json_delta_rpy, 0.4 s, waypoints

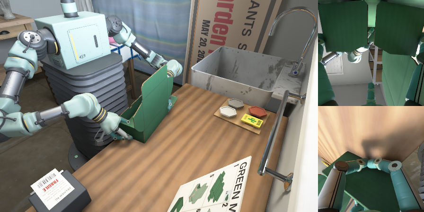R 487 -137 781, 42 43 -80, -90 33 -29, 8, tips 0 -13 145, 4 -3 140, -17 4 146. L 457 69 865, 13 -96 -26, 81 25 -52, 142, tips 0 95 138, 81 -49 139, -80 -46 141. Base. Camera 931 -494 1362, -49 63 -60, 79 61 0

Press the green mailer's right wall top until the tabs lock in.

{"right": {"position": {"x": 1.7, "y": 1.9, "z": -12.4}, "rotation": {"roll": -1.1, "pitch": 1.3, "yaw": -0.5}, "grip": 0.16, "thumb": {"thumb_x": 0.0, "thumb_y": -3.8, "thumb_z": 1.6}, "index": {"index_x": 17.7, "index_y": 15.8, "index_z": 9.0}, "middle": {"middle_x": 0.8, "middle_y": 4.6, "middle_z": 1.0}}, "left": {"position": {"x": 2.5, "y": -0.8, "z": -1.7}, "rotation": {"roll": 0.0, "pitch": 0.2, "yaw": -0.2}, "thumb": {"thumb_x": 0.0, "thumb_y": -2.4, "thumb_z": 1.4}, "index": {"index_x": -1.6, "index_y": 4.4, "index_z": 1.8}, "middle": {"middle_x": 0.9, "middle_y": 0.0, "middle_z": 0.0}}, "base": {"forward": 0.0, "left": 0.2, "turn_left": 0.0}}
